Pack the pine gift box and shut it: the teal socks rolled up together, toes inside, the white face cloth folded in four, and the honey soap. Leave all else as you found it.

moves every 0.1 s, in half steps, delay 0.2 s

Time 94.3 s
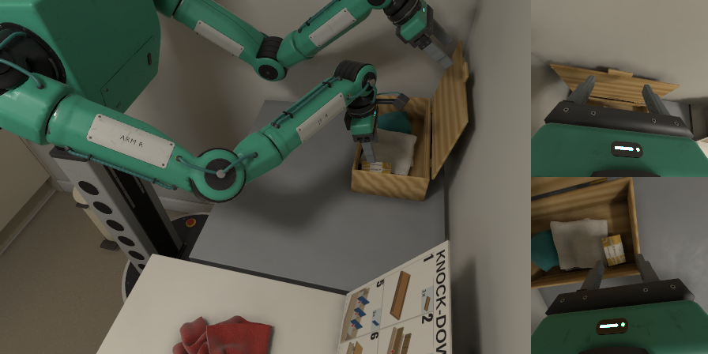C546 R551666427525597493472500404061e462622375 L593616447570568479471500404089e491633498

R417490425498500493500 L511524493484500452500
R417490425498500493500 L511524493485500455500
R417490425498500493500e437518412 L518518494489500466500
R418490423496500492500e434510413 L526514490495500481500
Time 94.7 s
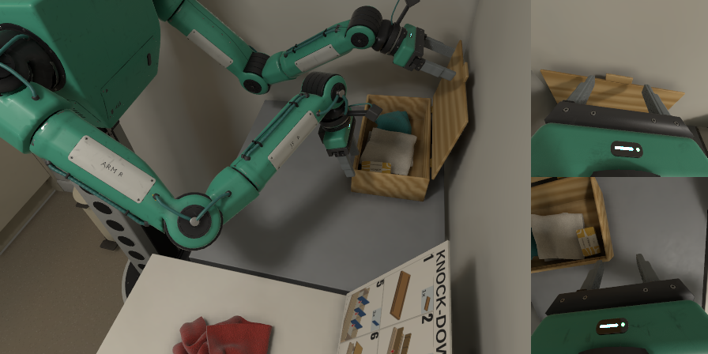C546 R534661411530595491472500404061e452629356 L597622446590534473471500404089e478647503

R418492423496500492500 L525504491497500490500
R418490426498500493500
R436492445498502496500 L500498500
R469496475
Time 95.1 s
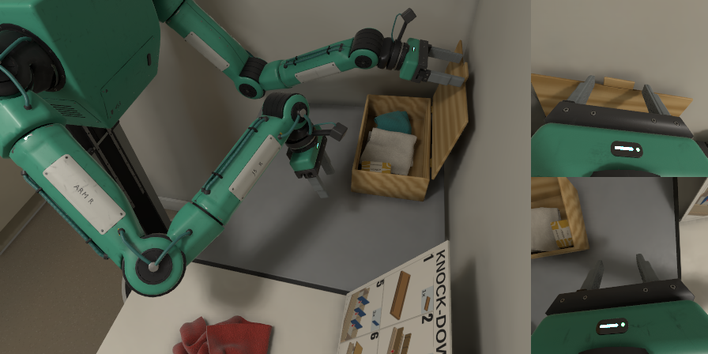C546 R517659395536593490472500404061e437632337 L602625444594521472471500404089e474650502

R492500497
hold
hold
hold
